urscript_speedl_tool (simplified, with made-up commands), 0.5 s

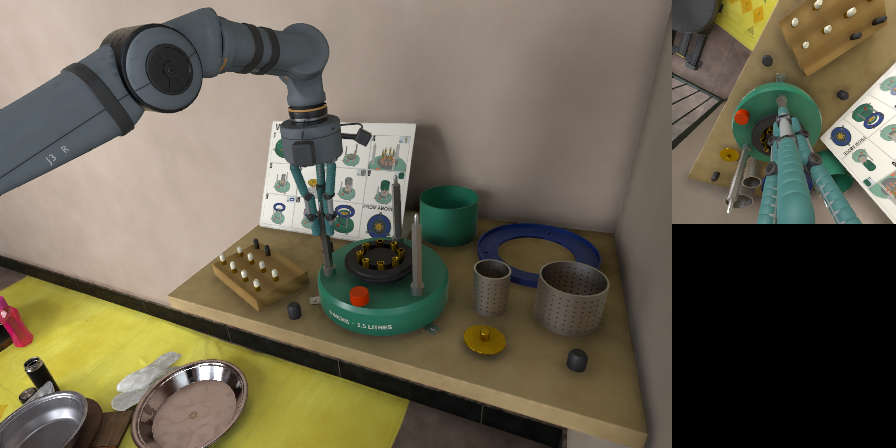R -61 352 665, 0 100 0, -77 0 63, 14. Base. Camera 523, -5 46 88, 99 11 0

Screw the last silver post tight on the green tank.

speedl(in_tool([0.000, -0.001, 0.000, 0.00, 0.00, -0.07]), a=5)
rq_move(204)
set_base([0.000, 0.000, 0.000])
